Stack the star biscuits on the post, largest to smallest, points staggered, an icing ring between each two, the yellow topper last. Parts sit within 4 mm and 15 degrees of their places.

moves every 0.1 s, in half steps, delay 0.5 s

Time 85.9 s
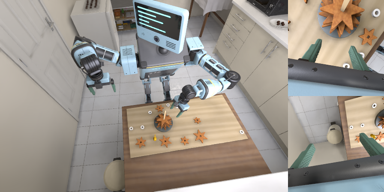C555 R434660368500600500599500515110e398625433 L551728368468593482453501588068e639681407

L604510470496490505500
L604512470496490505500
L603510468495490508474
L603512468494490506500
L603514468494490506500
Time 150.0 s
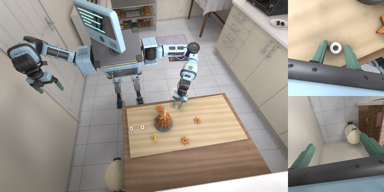C555 R353660373500600500599500516110e317625438 L556750394483593467411500546042e587679483

hold
hold
L500490500
L497476499
L497454495
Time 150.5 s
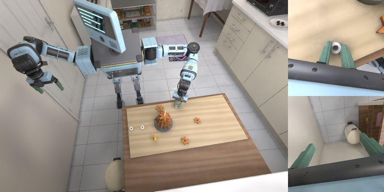C555 R353660373500600500599500516110e317625438 L556750394483593466411501546024e587679483

L495434492
L486416485
L481404477
L475402468
Re498500501 L468404461e500468448
L462412455e496460437
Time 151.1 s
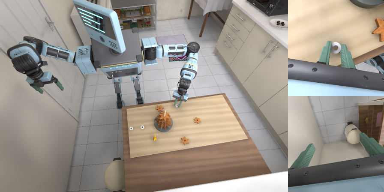C555 R353660373500600500599500516110e317625438 L555743393483593466411500546024e587678484

L456416449e490456428
L451426444
L449432438
L443444432
L438456428
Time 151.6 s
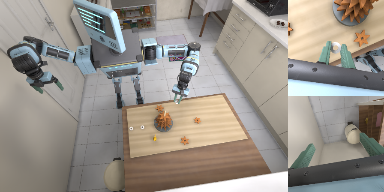C555 R353660373500600500599500516110e317625438 L550719387483593467411500546024e587673476

L445478435
L455498448
L470508464e478488462
L483512480e487492480
L492512491
